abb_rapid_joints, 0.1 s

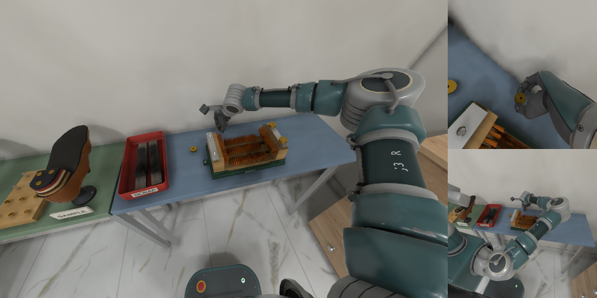R joints 104 31 -116 89 72 -46 55, 655 -54 855, 0 0 -100, 97 25 0, 22, tips 15 29 124, 24 65 126, 7 66 125, -10 40 59, -21 40 54. Torso joints 580. Base. Camera 133 -10 1299, 66 -7 -75, -11 -99 0
MoveAbsJ [104.0,31.1,-115.6,88.7,71.8,-46.5,55.2], vmax, fine, tool0;
g_MoveTo 21.6;
Set_thumb [14.9,28.8,123.9];
Set_index [23.9,64.8,125.6];
Set_middle [6.6,66.1,124.8];
Set_ring [-9.6,39.8,59.1];
Set_little [-21.2,39.8,53.8];
Set_torso [579.6];
Set_base [0.0,0.0,0.0];

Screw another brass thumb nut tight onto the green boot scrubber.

MoveAbsJ [104.8,34.9,-110.1,88.0,89.4,-44.1,22.2], vmax, fine, tool0;
g_MoveTo 7.2;
Set_thumb [16.0,41.5,120.3];
Set_index [22.6,57.1,123.6];
Set_middle [6.4,60.0,122.8];
Set_ring [-9.7,40.8,56.8];
Set_little [-21.1,40.6,52.5];
Set_base [0.1,0.0,0.0];
